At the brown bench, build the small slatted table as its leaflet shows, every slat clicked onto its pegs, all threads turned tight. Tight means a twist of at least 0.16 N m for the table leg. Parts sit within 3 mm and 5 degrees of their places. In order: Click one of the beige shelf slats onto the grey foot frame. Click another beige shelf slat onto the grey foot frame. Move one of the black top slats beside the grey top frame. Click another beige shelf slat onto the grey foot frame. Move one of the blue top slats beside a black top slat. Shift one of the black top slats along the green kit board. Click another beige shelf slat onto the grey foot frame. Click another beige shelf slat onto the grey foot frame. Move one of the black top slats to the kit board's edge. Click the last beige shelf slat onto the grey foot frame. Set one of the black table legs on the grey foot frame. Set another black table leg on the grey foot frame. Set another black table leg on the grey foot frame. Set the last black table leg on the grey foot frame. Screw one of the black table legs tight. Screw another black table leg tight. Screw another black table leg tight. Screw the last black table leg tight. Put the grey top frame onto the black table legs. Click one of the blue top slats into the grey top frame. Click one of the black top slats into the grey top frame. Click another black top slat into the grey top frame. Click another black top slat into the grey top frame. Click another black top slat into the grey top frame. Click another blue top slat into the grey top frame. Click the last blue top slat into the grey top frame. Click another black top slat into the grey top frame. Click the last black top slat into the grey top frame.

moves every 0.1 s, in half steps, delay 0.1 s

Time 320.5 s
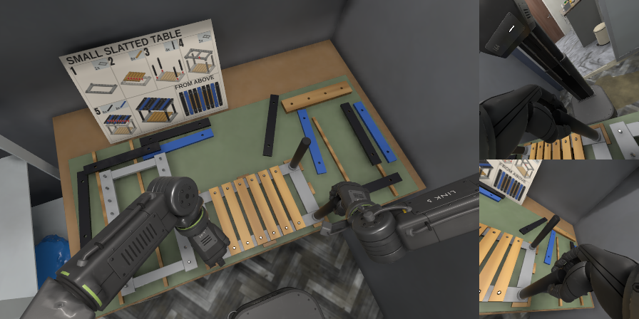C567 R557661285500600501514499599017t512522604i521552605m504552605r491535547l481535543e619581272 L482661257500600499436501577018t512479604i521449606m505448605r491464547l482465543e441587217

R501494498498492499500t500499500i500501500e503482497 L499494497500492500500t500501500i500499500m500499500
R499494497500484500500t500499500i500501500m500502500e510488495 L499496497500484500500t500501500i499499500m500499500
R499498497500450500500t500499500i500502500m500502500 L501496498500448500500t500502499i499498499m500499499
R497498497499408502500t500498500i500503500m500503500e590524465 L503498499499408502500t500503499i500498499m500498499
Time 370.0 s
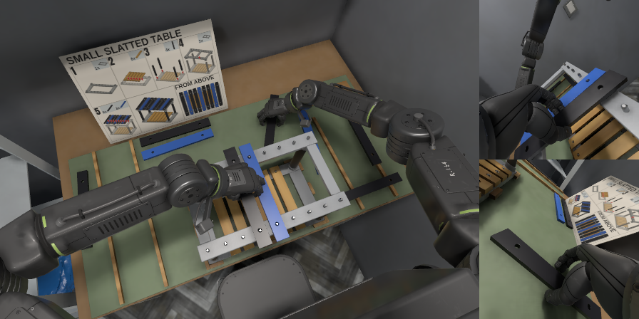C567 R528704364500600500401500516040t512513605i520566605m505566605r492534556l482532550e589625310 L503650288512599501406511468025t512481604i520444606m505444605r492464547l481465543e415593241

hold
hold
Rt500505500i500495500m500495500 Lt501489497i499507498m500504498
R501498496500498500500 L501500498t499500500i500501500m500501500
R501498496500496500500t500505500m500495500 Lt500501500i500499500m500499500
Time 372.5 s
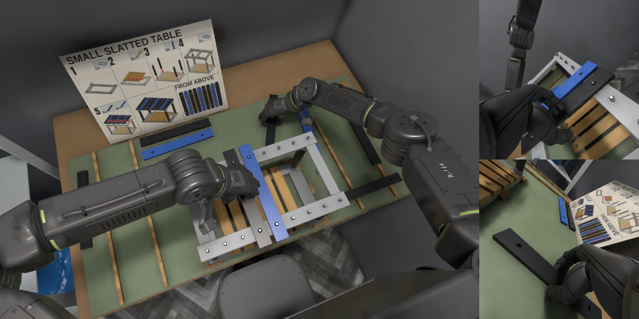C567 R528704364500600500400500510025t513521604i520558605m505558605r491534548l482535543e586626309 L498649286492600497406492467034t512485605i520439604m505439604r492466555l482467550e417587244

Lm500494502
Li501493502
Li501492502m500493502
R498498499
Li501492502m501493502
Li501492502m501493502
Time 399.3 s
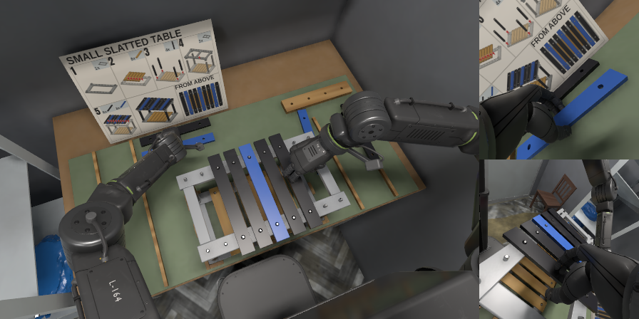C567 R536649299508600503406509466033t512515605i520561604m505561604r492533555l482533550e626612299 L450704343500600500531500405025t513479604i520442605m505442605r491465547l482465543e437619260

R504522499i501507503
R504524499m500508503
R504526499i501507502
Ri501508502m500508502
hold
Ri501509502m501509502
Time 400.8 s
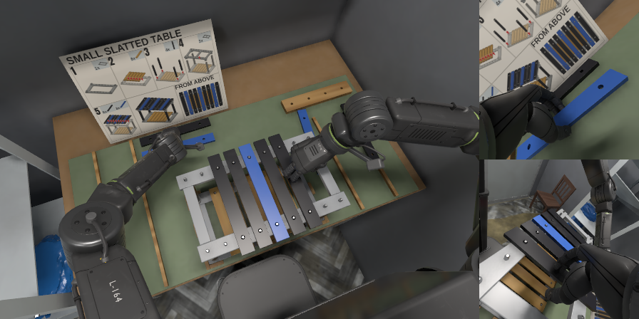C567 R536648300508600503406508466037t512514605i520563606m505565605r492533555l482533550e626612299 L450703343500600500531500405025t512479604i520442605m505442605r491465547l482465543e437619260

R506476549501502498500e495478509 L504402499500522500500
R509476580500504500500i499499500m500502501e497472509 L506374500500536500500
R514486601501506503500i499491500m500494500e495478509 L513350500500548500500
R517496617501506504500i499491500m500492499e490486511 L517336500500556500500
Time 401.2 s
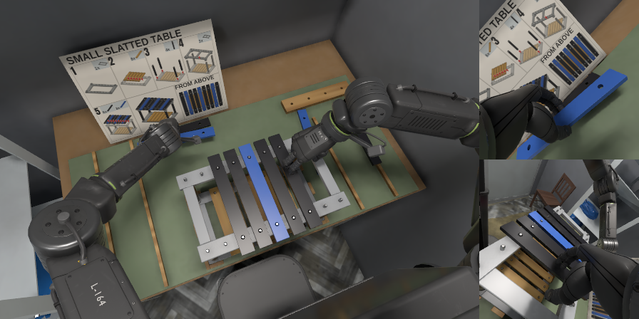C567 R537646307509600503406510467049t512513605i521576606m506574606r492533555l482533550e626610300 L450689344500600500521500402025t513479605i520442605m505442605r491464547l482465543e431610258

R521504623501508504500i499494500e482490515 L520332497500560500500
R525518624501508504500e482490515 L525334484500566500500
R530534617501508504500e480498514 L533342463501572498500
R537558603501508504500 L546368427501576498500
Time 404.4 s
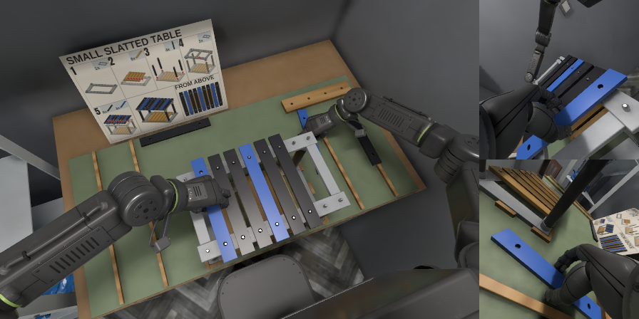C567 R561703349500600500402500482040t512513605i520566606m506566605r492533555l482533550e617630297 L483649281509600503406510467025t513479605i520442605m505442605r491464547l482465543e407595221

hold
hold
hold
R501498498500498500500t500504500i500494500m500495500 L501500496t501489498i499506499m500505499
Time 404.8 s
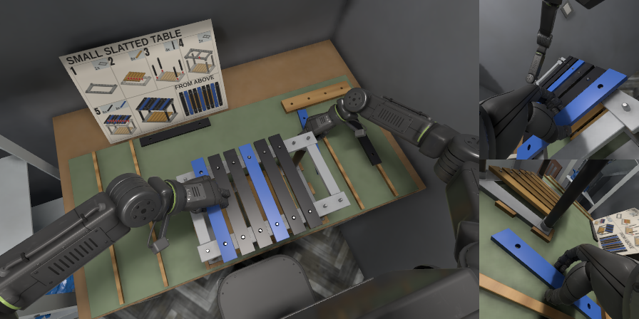C567 R561703349500600500402500482040t512513605i520566606m506566605r492533555l482533550e617630297 L483650281511599504406511467025t513479605i520442605m505442605r491464547l482465543e407595220

Lt500501500i500501500m500501500
R501500498500496500500t500505500i500493500m500495500 Li500499500m500499500
Rt500505500i500493500m500495500 L501498498t500501500i500498500m500498500
R499500497500496500500t500505500i500493500m500495500 L501492498499500504500t500501500i500497500m500497500
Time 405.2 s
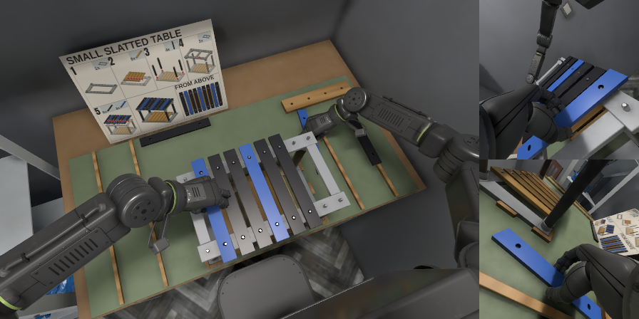C567 R561703349500600500402500480030t512518605i520560606m506560605r492533555l482533550e617630298 L484650281511599504406511467029t513482605i521441605m505441605r491464547l482465543e407595220

R501500498500496500500t500501500i500497499m500494500 L501484498497500508500t500502500i500497500m500497500
Rt501506498i500495498m500498499 L501480498497500514500t500504500i500497500m500497500r500501503l500500501
R501500498500496500500t501515496i499492498m499496498r500501498l500500498 L499480497495500519500t500503500l500502504
R501500498502496501500t502523493i499489497m499492496r500500497l501500498 L491486495494500521500r500501506l500501503
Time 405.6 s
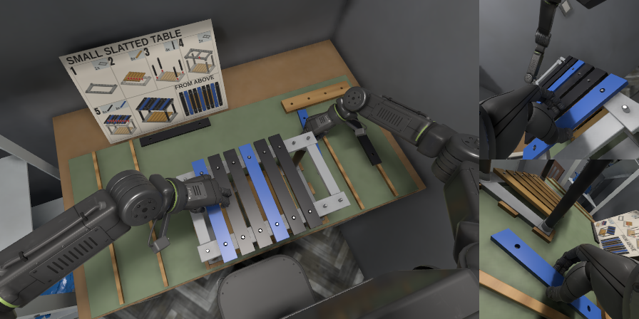C567 R560703349500600500402500479027t513518605i520557606m506558605r492533555l482533550e616630298 L483647281506600502406507467035t513485605i521437606m505437605r491465548l482465544e407594221

R501498498502496501500t502523493i498488497m499491496 L484492490492500521500r500500504
R501498498500496500500r500500498l501500498 L477500487492498521500r500500502l500500501
Rm500491497r500500498 L477504487493498519500i499500500r500500502l500500501
R499498497500498500500r500500498l500500498 L482508491l500500501
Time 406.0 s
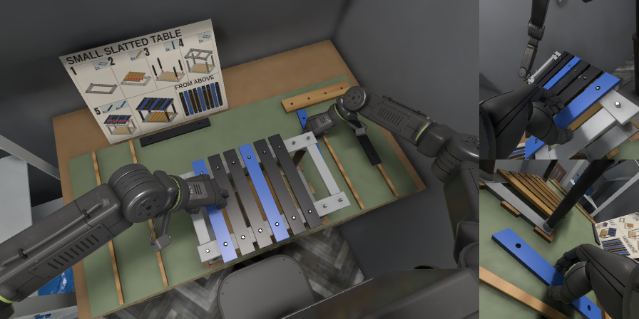C567 R561703349500600500403500476025t512520604i519557606m505557605r492534552l482533547e616630298 L480646279494600498406494466036t512485605i520437606m505437605r491465553l481466547e408591223

L491512495r500500502l501500501
Rr500500498l500500498 L497518497l501500501
L499522496l500500501
L499520496r500501501l500500501e504498508
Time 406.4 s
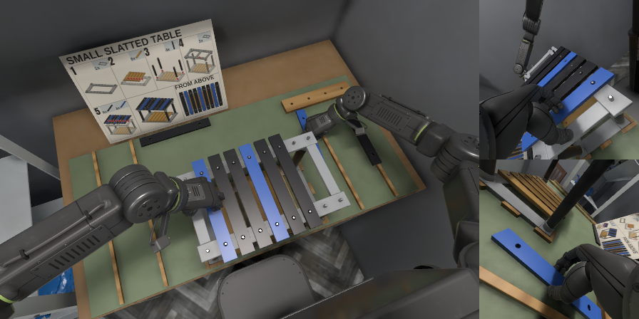C567 R560703349500600500403500476025t512520604i519557606m505557605r492533550l482533545e616630298 L479648279491599497407490466036t512486605i520437605m505437605r491466555l482466548e408591223

Ri499487496r500501499l500501499 L499522497l500500501e502504507
L497522497i501497501m500497501e502502507
hold
Li501495501m500495501
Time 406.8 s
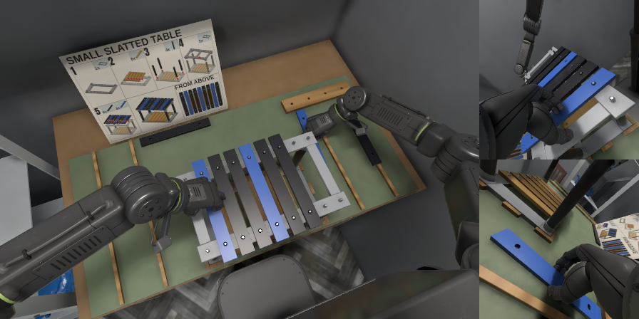C567 R561703349500600500403500476025t512520604i520557606m505557605r492534548l482534544e615630298 L479649279492600497406491466033t512486605i519440604m505440604r492466556l482466549e408590223

Rr500501499l500501499 Lt500499500
Li502494502m500494502
Li502494502m500494502
Li502493503m501493503
Rr499501499
R498498499 Li502492502m500492502
hold
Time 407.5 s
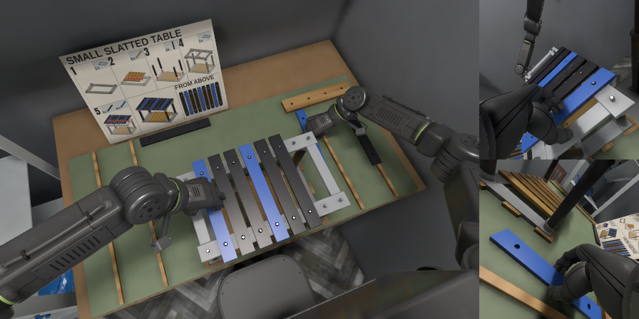C567 R561703349500600500403500476025t512520604i520557606m505557605r492535547l482535543e615630298 L479649279492600498406492466034t513485605i520439605m505438605r492466556l482466549e408590223

Li502491502
Lm500492502
L497520497498502506500
Li502490501
hold
R498488499 L497510497t500502500i503487501m501492501
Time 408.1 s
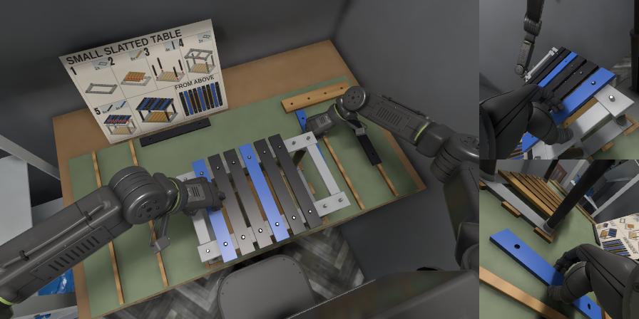C567 R560703348500600500403500476025t512520604i520557606m505557605r491536547l482535543e615630298 L479649279492600498406492466035t513485605i520438606m505436605r492466556l482466549e408590223

R498470499 L496490501499498504500
R501448496 L484476522497488503500i503487500m500492501
R505428487500498500500 L466472558497470501500i502488500
R511406474 L447474593498452499500i499502499m500503499
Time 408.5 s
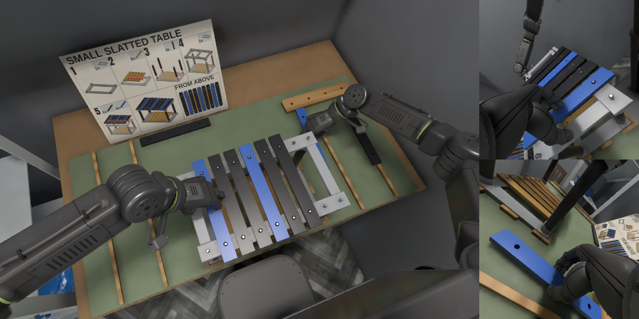C567 R560700349500600500403500476025t512520604i520557606m505557605r491536547l482535543e617628298 L478648280491600497407491465045t512486605i522428606m506429606r492466556l482466549e408590223

R515386459500496500500e565440485 L433486620499440496500i498508499m500506499e507492532
R519370449e570432479 L423500634502432494500i498508499e515494540
R519362443500496500500e569430474 L420516639502428494500i499505500m500503500e516500550
R519358441e562434469 L420534637504424495500e520508556
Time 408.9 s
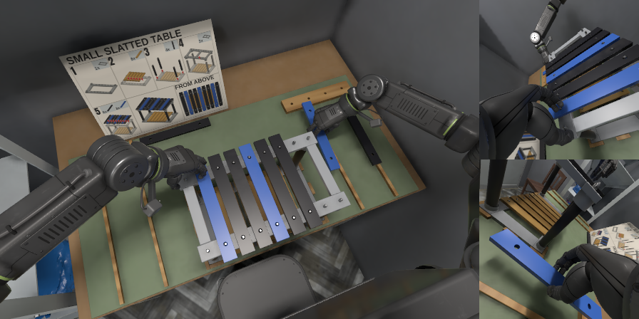C567 R562683344500600501403500474025t512520604i520557606m505557605r491536547l482535543e627619295 L468645297495600493421492439042t512487605i521432605m506433605r492466556l482466549e409588227

R518358440497496501500e554438469 L422554631504424495500e522518563
R508362433497496501500e545442470 L428574623504424495500e527528567
R492370423497494501500 L434594612506424496500e532536569
R469388410498494499500 L436608604506426496500
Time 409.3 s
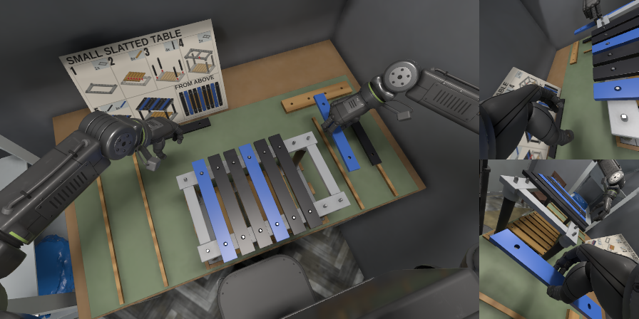C567 R565660334500600501404500472025t512520604i520557606m505557605r491536547l482535543e638608290 L455652320502600492454494412040t512487605i520435605m506434605r492466556l482466549e413591237

R443412398498494499500 L440616600508426496500
R420442392498494499500 L442620596508428496500
R404468390 L444622595507428498500
R401488398497496501500 L449616588507434498500
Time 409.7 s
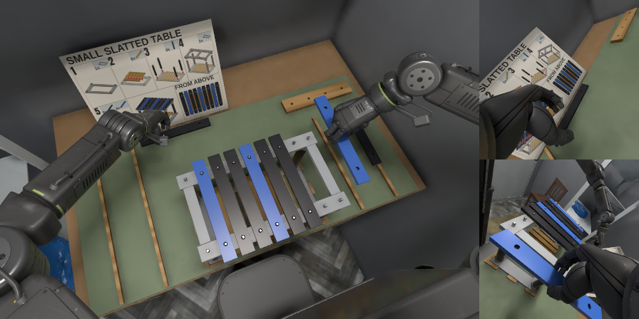C567 R558644319501600501405501469025t512520604i520557606m505557605r491536547l482535543e640603288 L445670337507600496494496400040t512487605i520435606m506434605r492466556l482466549e420599248

R410500409 L455604577508440501500
R429510432499496504500 L466588558506454500500
R455520454 L479568535506470502500
R475522474499498502500 L490548516
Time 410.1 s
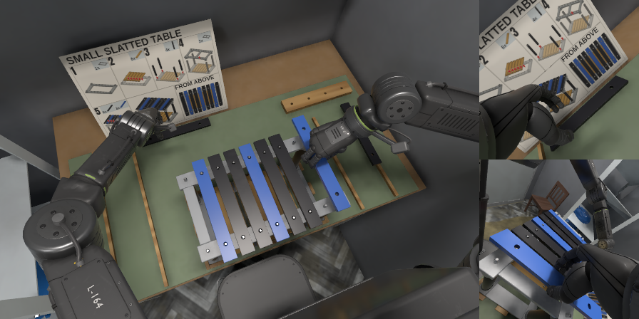C567 R543643304501600501405501468025t512520604i520557606m505557605r491536547l482535543e635606293 L438688351509600501528499404040t512487605i520435606m506434605r492466556l482466549e433612260

R490516488 L497526503
L499510497502498501500
R499502497 L501502498
hold
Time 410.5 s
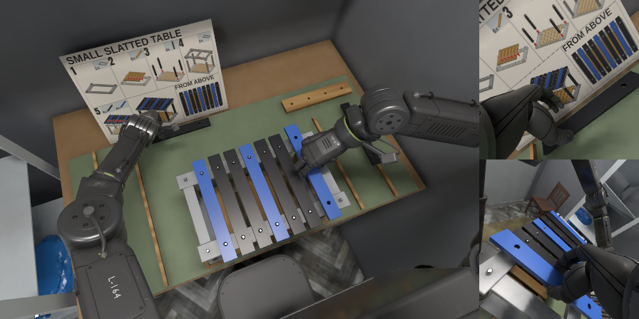C567 R540646301500600500406500467025t512520604i520557606m505557605r491536547l482535543e633609295 L436694353508600503534500406040t512487605i520435606m506434605r492466556l482466549e438617262

hold
hold
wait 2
R501500496t504522493m500490496
hold
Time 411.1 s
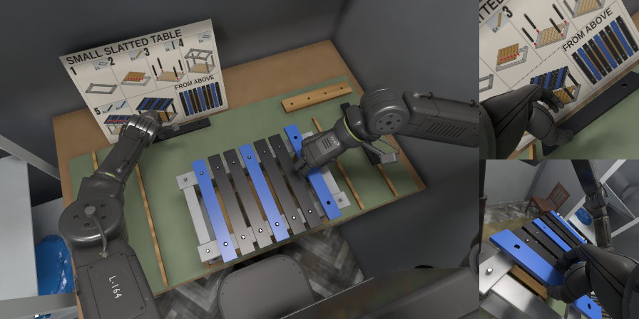C567 R540646301500600500406500467025t512520604i520557606m505557605r491536547l482535543e633609295 L436695353508600503534500406040t512487605i520435606m506434605r492466556l482466549e439617262

hold
hold
R499502496498500499500 L509508499
R499506496496500499500 L517520500
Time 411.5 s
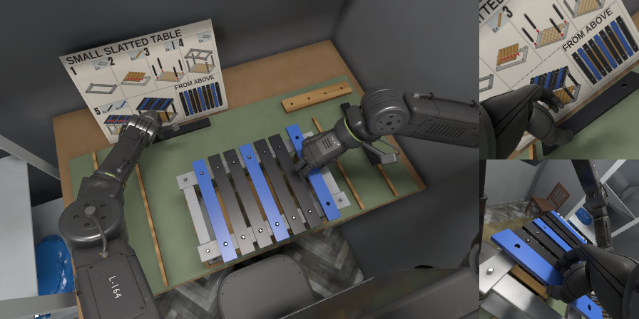C567 R540646301500600500406500467025t513520604i520557606m506557605r491536547l482535543e633609294 L436695353508600503534500406040t512487605i520435606m506434605r492466556l482466549e439617262

R501508496 L521532501
R501508498 L519538501
R503508499498500506500 L513538500
R503508499497500509500 L507534498
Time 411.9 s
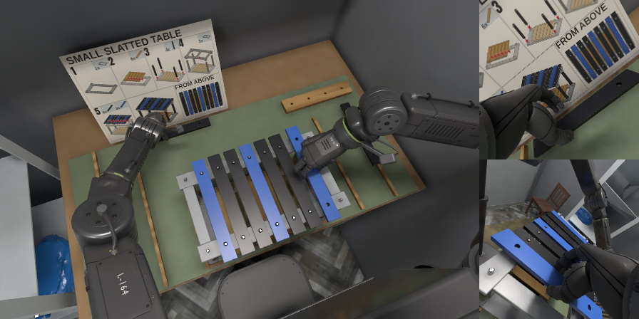C567 R540647301501600498406500467025t513520604i520557606m506557605r491536547l482535543e633609294 L439699354508600503534500406040t512487605i520435606m506434605r492466556l482466549e442621264

R503508499495500515500 L501522496
R503508499493500519500
hold
hold
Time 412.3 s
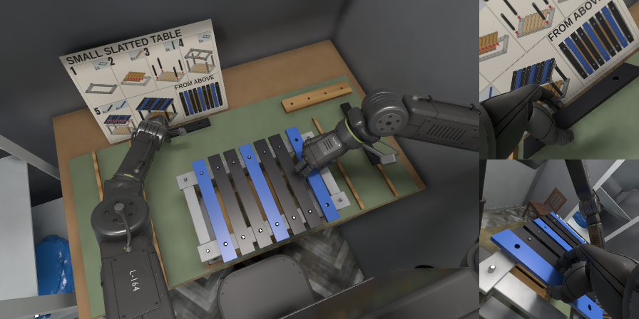C567 R540649301493600496406492467025t513520604i520557606m506557605r491536547l482535543e635610292 L439703355508600503534500406040t513487605i520435606m506434605r492466556l482466549e447625265

hold
hold
hold
Rt502522494m499491497
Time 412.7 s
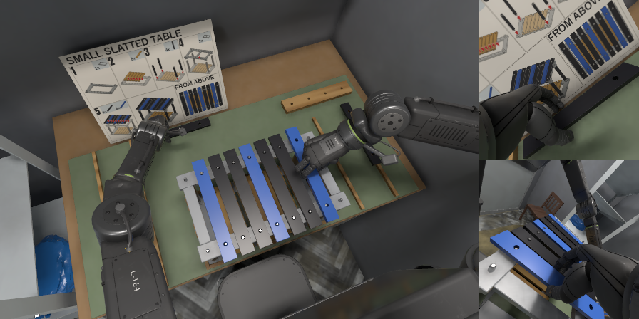C567 R541649301490599494406489467025t513520604i520557606m506557605r491536547l482535543e636610291 L440703355508600503534500406040t512487605i520435606m506434605r492466556l482466549e447625265

R499496497501498496500 Lt500496500i500505500m500505500l501501501
R495492496502496484500e481494523 L501500496500502500500
R492488497502496477500 Lt500495500i500506500m500501500
R492490497503498480500 L500500494500504500500t500495500i500506500
R496496499501500492500 L500500494t500494500i500506500
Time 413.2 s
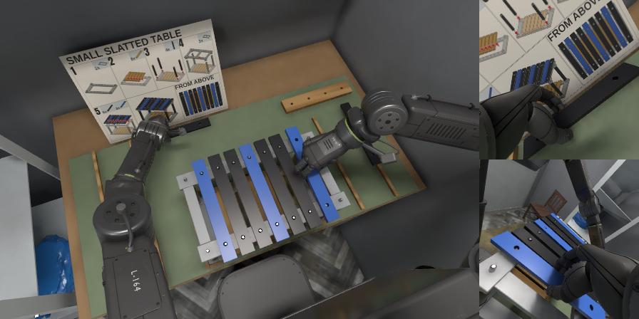C567 R540649301496600495406495465025t513520605i520557606m505557605r491536547l482535543e634609294 L440703355508600503534500406035t512485605i520440606m506436606r492467556l482467550e448625265

R501502498499500502500 L500500494500504500500i500501500
R503506499496500511500 L501500496500504500500t500497499i500502499
R504508499494500517500 L501500496502504501500t500490498i499505499m500505499r500500499
R503508499494500517500 L501500496502504501500t501483496i499509498m500509498r500500497l500500498
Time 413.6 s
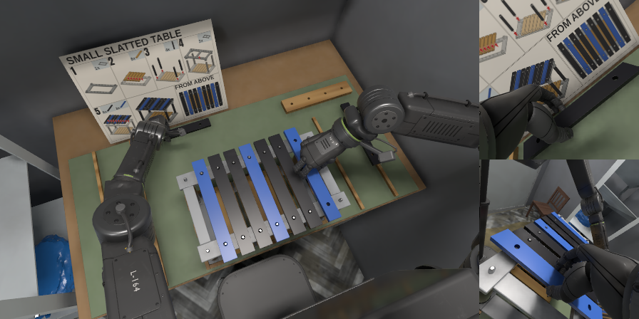C567 R540649301498600495406497465025t513520605i520557606m505557605r491536547l482535543e633609294 L440703354508600502532500405032t513484605i520443606m506435606r492467556l482467550e448625265

R503504499 L500500494502504501500t502477494i498512497m499512497
R501500498498500506500 L500500494500504500500l501500498
L500500494500504500500t502481494i498514496m500511496r500500498l501500498
L501500492500504500500r500500498
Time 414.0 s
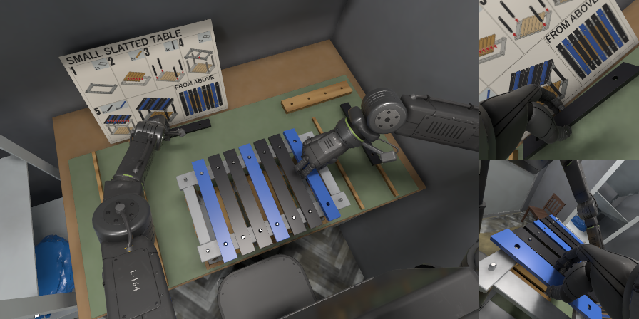C567 R540650301491599492407489465025t513520605i520557606m505557605r491536547l482535543e635609292 L440703355508600503530500404027t512480604i520442606m505437606r492467553l482467548e448625265

Li498513496r500500498l500500498
hold
Lr500500498l500500498
hold
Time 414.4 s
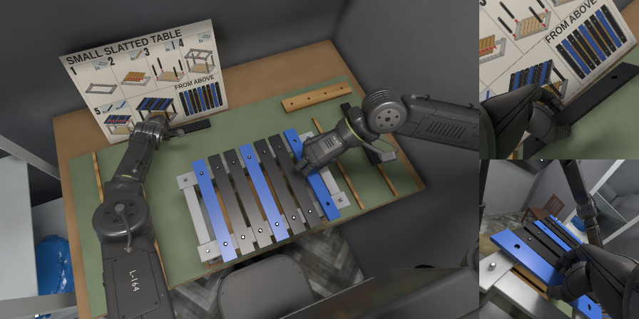C567 R540650301491599492407488465025t513520605i520557606m505557605r491536547l482535543e635609292 L439704355508600503528501404027t513479604i520442606m505437605r492467550l482467545e448625264

hold
R499500496t501514496i499493498m500495498 Lt501483495r500499498l500499499
Rt500502500i500499500m500499500
Rt500499500i500501500m500501500
R499498497t500499500i500501500m500501500
R499492497503500497500t500499500i500502500m500502500
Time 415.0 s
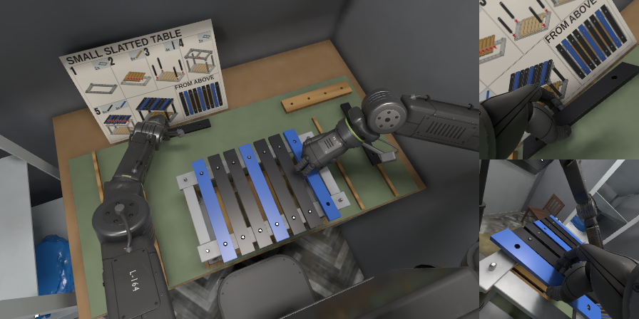C567 R540650301491599492407488465028t512518605i520558606m506558605r491536547l482535543e635609292 L439704355508600503528501404027t512479604i520442606m505437605r492466548l482466544e447625264

R499484497505500493500t500498500i500502500m500502500
R499480496509500488500t500495500i500505500m500505500r500500501l500499502
R503478497510500484500t500497500m500504500r500499503l501498503
R511484500511502481500m500502500r501497504l501498505
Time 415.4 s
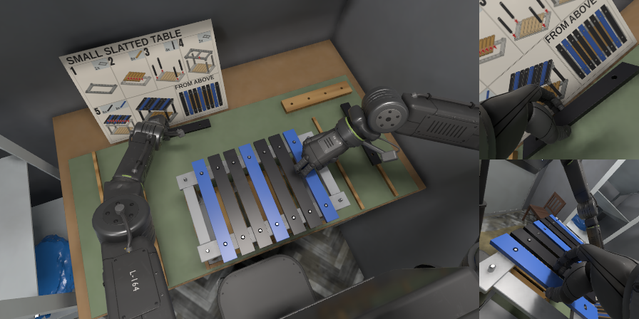C567 R540648301494600494407492465033t512516605i520561606m506561605r491536547l481535543e635609293 L439704355508600503528501404027t512479604i520442606m505437605r492466548l482466544e447625264

R518492502512502479500t500501500r500499505l500500503
R524500504511502481500l500500503
R524506504511502483500i500499500r500501503
R518510502r500500502
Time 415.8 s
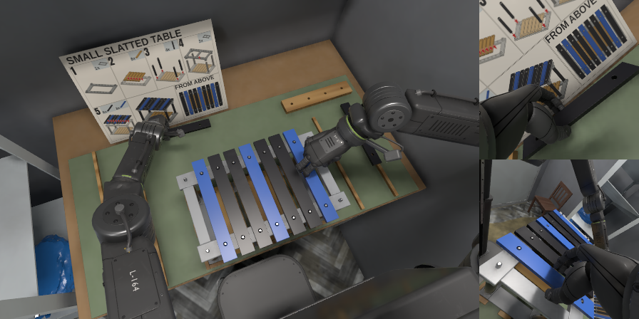C567 R543646302504600500406504466037t512515605i520564606m506564605r491534553l482533548e634607294 L439704355508600503528501404027t512479604i520442606m505437605r492466548l482466544e447625264

R511512500505500493500r500500502l501500501
R503516497
R501520496
R501522498
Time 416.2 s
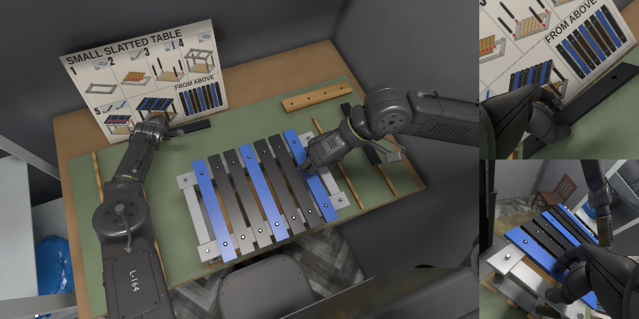C567 R546648303509600503406510467036t512515605i520563606m506563605r491534555l482533550e634607294 L439704355508600503528501404027t512479604i520442606m505437605r492466548l482466544e448625264

R503524499i500502500 Li498516495r500499499l500499499
R503524499m500502501
Ri500504501m500504501 L502500494498500499500
Ri500505502
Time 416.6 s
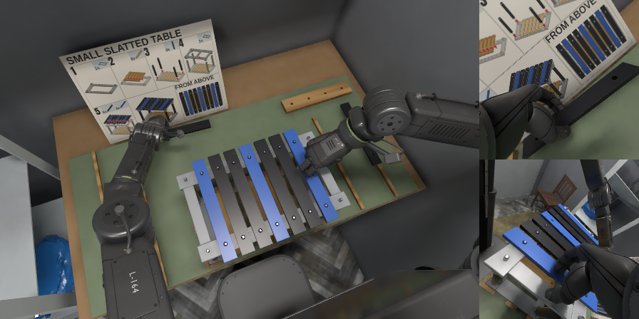C567 R545649303508600503406509466033t512515605i520560604m505561604r491534555l482533550e634607293 L439704355508600503528501404027t512479604i520441606m506436605r492465547l482465543e448625265

Ri500506502m500506502 Lt502484496m499512496r499499500
Ri500507502
Rm500507502
R506510500501502496500t500498499i500510502m500510502 L502492494
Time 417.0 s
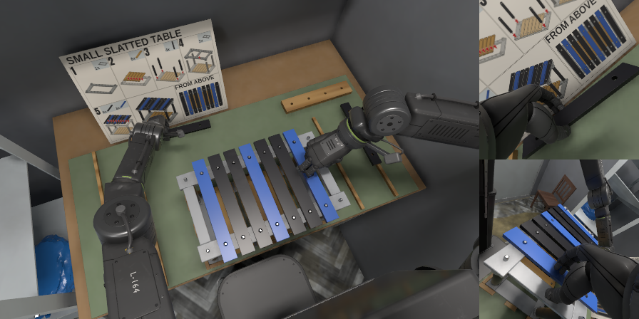C567 R545649303508600503406508466033t512515605i520560604m505561604r491534555l482533550e634607294 L439704355508600503528501404027t512479604i520441606m505436605r491465547l482465543e448626265

R509490503501506496500i500511502m500510502 L502480494
R516484510501520496500t500498500i500512503m500511503 L502464494500502500500e465464496
R525490520501538498500i500510501 L503448492500504500500t503483496i498518495m500509498
R532502529502558501500i500499500m500501500 L503436486500510500500t504481494m500504499
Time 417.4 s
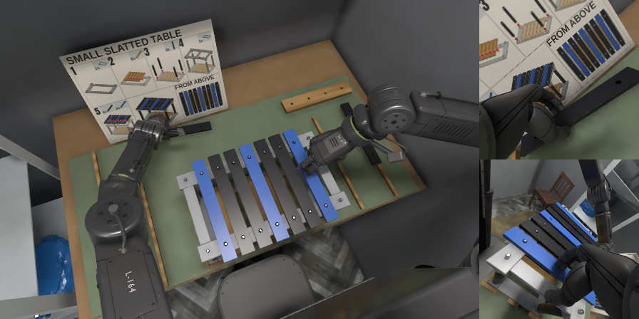C567 R547648304509600502404509472046t512513604i520572607m505571607r491534555l482533550e635607293 L440701355508600503528500404025t511480604i520443605m505442604r491464547l482465543e445623264

R542520537502570501500i500494499m500495499 L506424477501518498500
R547530541501576503500i500494499m500494499 L513410471501526498500
R550538544500578500500m500495499 L514400467501534498500
R551542546501580503500i499496500 L518394468499540497500
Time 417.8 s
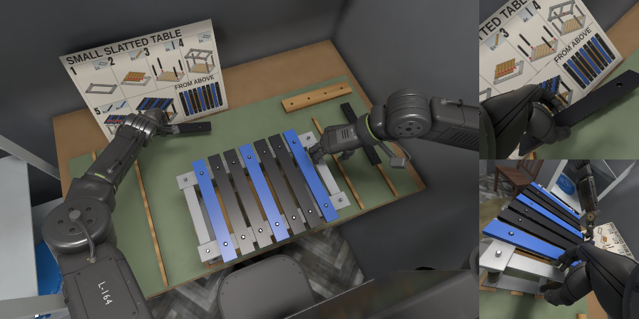C567 R553650310508600499401508510042t512513605i520568605m505567606r491534555l482533550e642603286 L441688351509600502518501402025t511480604i520444606m505442604r491464547l482465543e435614261

R552540545502582501500 L519388466499542497500
R556552546501582498500 L519388464499542497500e451446459
R560562552499582496500 L520388469499542497500e459450466
R555548552502582501500 L522388470499542497500t505480495e464452464
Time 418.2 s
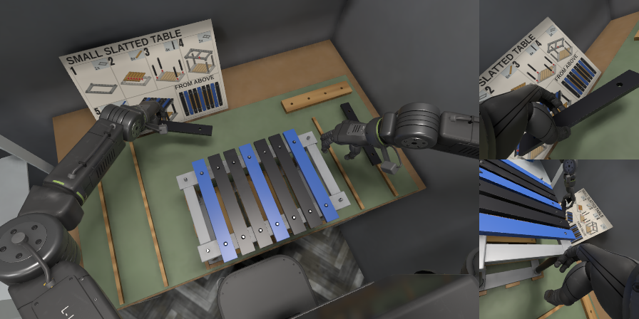C567 R561657317505600496416507553040t512513605i520566605m505565605r491534555l482533550e647600279 L443671345510600500495501400025t511480604i520443606m505442604r491464547l482465543e425605254

R552538545504582501500 L519386464499544497500e472458471
R550534537504580499500 L518384456501544496500
R548532537504580499500 L520386452501546496500
R549536541504580499500 L524396445499548496500
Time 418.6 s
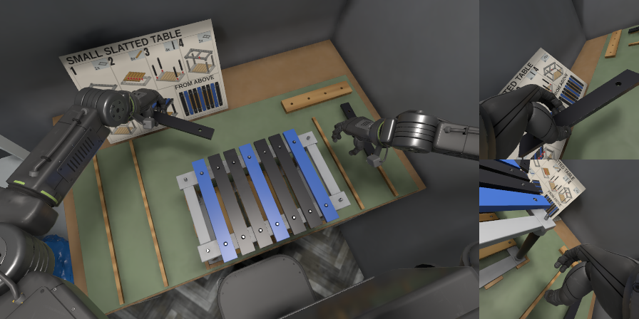C567 R570663325503600495448506585040t512513605i520565606m505565605r491534555l482533550e648600277 L447652340510599498471501404025t512480605i520443606m505442604r491464547l482465543e420597248

R547538545504582501500 L532408437499550497500
R549538546503582499500 L536424424499552497500
R548538543503582499500 L541440411499552497500e478486462
R549536541503580499500 L543460399497552497500e478490460
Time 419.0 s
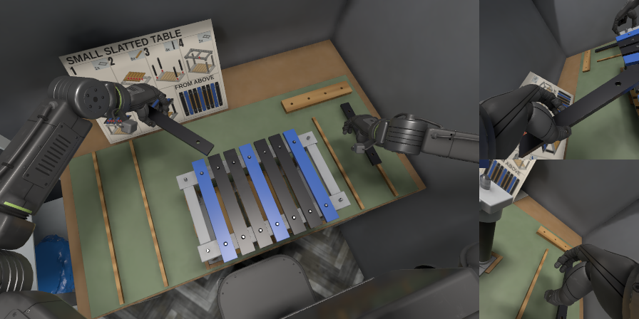C567 R578670333500600495492505600040t512513605i520565606m505565605r491534555l482533550e647604278 L452638330510599495446501416025t512480605i520443606m505442604r491464547l482465543e416593242

R549536541504580499500 L545480393497550497500e479496458
R547536541505578498500e471534532 L545496395497546497500
R543536539503576497500e466522541 L543506401499542497500
R539534538501572498500e461490554 L539510404499538497500
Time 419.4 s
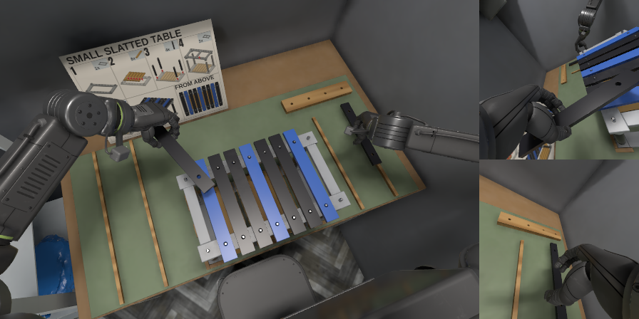C567 R586676339498600497536503593040t512513605i520565606m505565605r491534555l482533550e643609282 L459635313509599491425501433025t512480605i520443606m505442604r491464547l482465543e412592234

R541534539501574498500e449462571 L540512402499538497500t505479494m500503500
R547532541501576496500e443448575 L543512399496540499500
R553530543504580495500e435452574 L543514401496540499500
R553530541502578494500e434468565 L540514408496536499500
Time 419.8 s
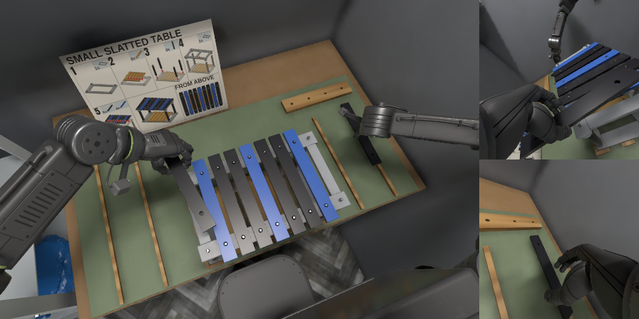C567 R593682346497600498571503570040t512513605i520565606m505565605r491534555l482533550e636606292 L466637297507599489413501451025t513480605i520443606m505442605r491464547l482465543e409593227

R546532538502570494500e438486554 L532516424497528497500
R538532531501560496500e444500543 L525518443499522497500
R525536520501544498500e454508532 L515522465
R515534512501528498500e461506526 L508524479498508499500
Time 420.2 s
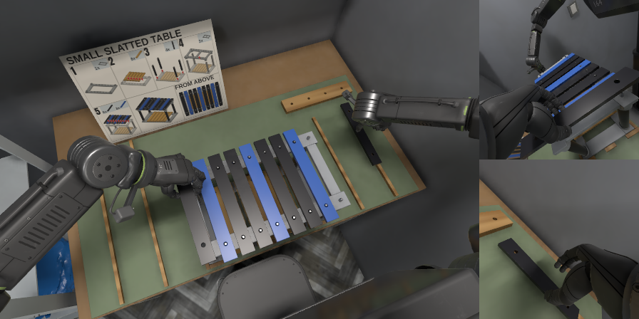C567 R600688353499600500593501537040t512513605i520565606m505565605r491534555l482533550e627602301 L471640285506599487406501466025t513480605i520443606m505442605r491464547l482465543e408595222

R507526505e472504518 L503518491
hold
hold
hold
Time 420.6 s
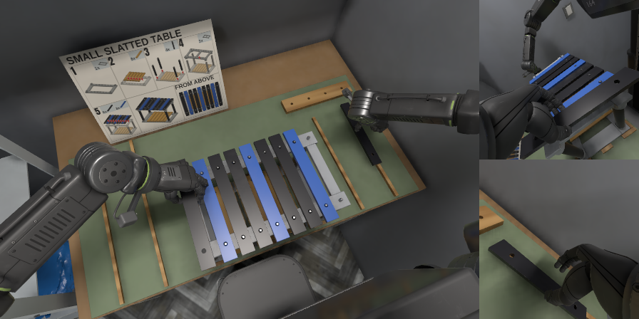C567 R601692354500600500596500529040t512513605i520565606m505565605r491534555l482533550e622602304 L472643284506599486405501468025t513480605i520443606m505442605r491464547l482465543e408596222

R501502498 L501500498
R501518498 L501508498
R503536499 L502518501501498498500
R501548498 L502524501499496497500
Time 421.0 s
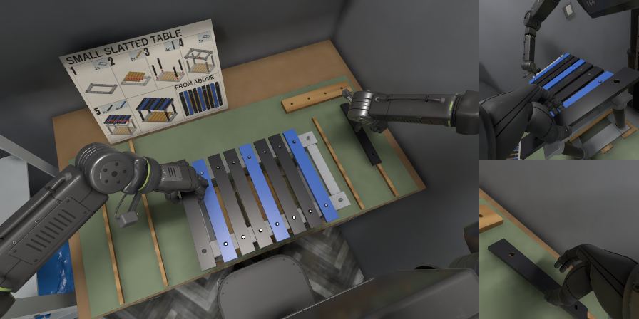C567 R602693354500600500596500529040t512513605i520565606m505565605r491534555l482533550e621603304 L472643284506599486405501468025t513480605i520443606m505442605r491464547l482465543e408596222

R501548498 L502524501
R501532498 L502520501
R501516498 L501514498501498498500
L501510498502498494500
